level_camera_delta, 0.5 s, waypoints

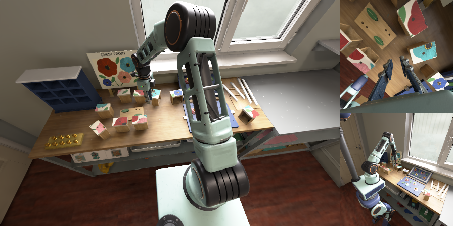R -134 603 545, 0 100 0, 25 0 97, 27. Base. Head -8 54. Camera 740, 0 81 59, 100 0 0

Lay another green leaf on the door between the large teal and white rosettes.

R355512498500460501510 B500500500
